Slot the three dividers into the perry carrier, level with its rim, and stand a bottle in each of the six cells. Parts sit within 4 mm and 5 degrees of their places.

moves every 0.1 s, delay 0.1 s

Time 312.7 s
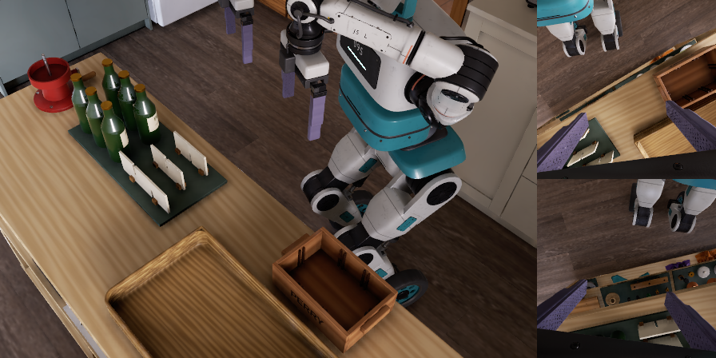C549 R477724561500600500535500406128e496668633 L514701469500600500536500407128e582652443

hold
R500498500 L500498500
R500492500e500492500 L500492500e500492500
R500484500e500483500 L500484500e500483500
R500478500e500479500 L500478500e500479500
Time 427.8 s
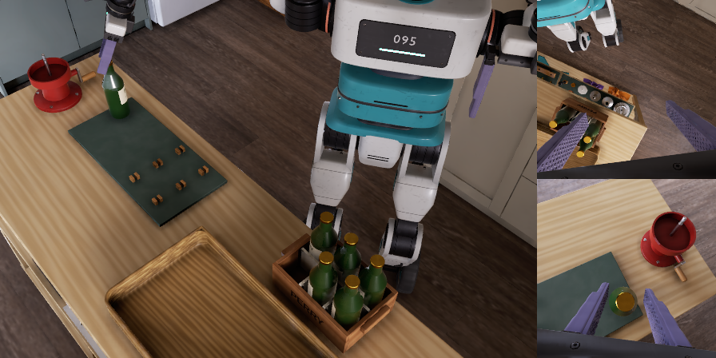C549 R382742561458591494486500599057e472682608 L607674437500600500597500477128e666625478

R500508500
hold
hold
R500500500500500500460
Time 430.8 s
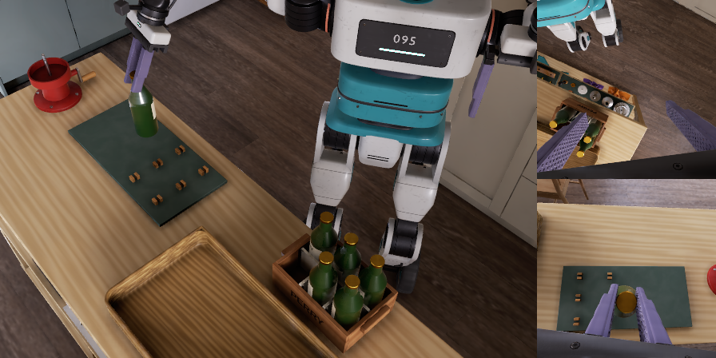C549 R417721510466591475439499580028e461677598 L607674437500600500597500477128e666625478

R534498456500486500500
R535498457500487500500
R535498458499487500500
R536499458499486500500
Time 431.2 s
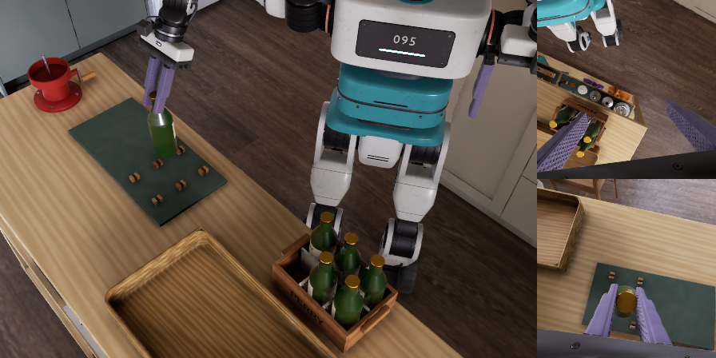C549 R433721491472591469424499566028e451678585 L606674437500600500597500477128e666625478

R536499458499486500500
R537498459500487500500
R538498459500487500500
R538499460499487500500
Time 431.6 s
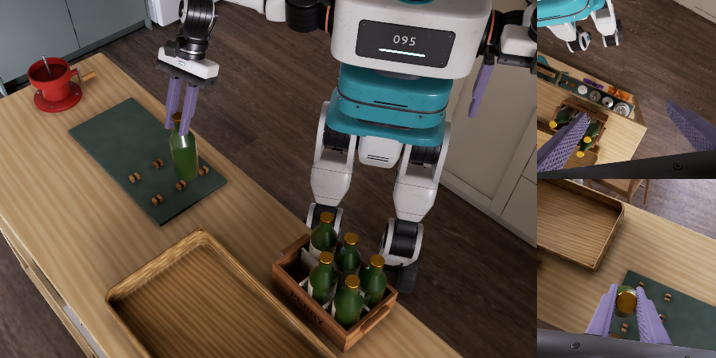C549 R449721473479591464413499549028e443681566 L606674437500600500597500477128e666625478

R538498460499487499500
R539498461500486499500
R539498461499486500500e497506449
R540498462499487500500e500502452
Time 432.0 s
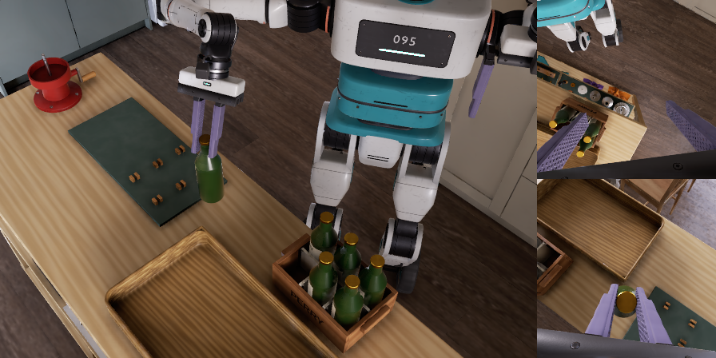C549 R466721455487591460404500529028e440685544 L606674437500600500597500477128e666625478

R540498463499487500500e505504451
R541498464500486500500e508506451
R542498464500486499500e512503452
R542498465499487499500
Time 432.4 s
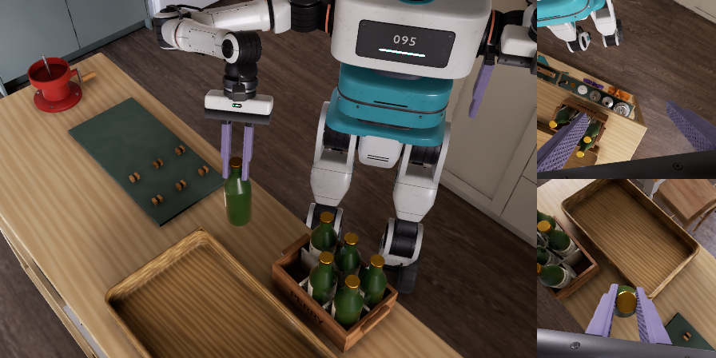C549 R484721439496591459400500509028e444687522 L606673437500600500597500477128e666625478

R542498466499487500500
R542498466499487500500
R542499466499487500500
R539501469500488500500
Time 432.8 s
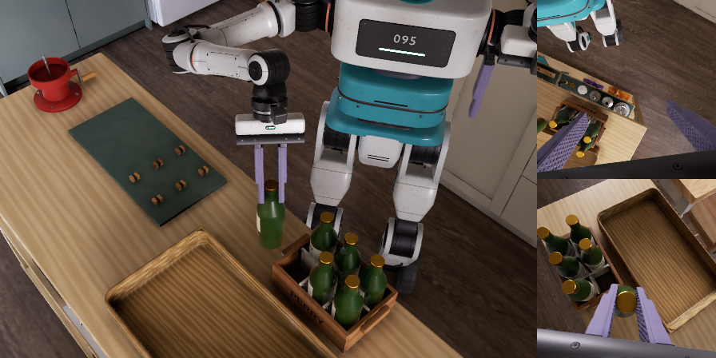C549 R503721424504591458401500489028e453688503 L607674437500600500597500477128e666625478

R534503474500489500500
R524506481499492499500
R514508489499496500500
R506505496
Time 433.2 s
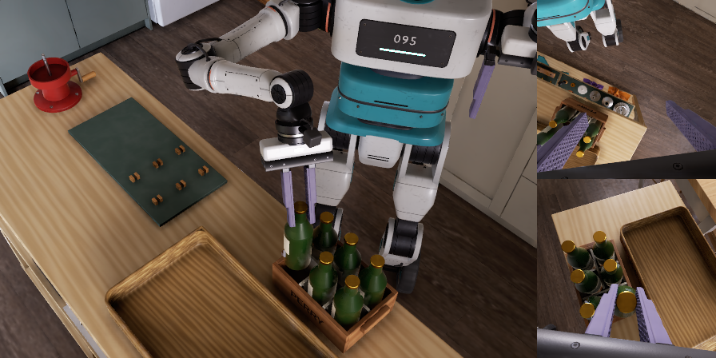C549 R515724415509591458403500477028e460689494 L607674437500600500597500477128e666625478

hold
hold
hold
R500504501
R500510500
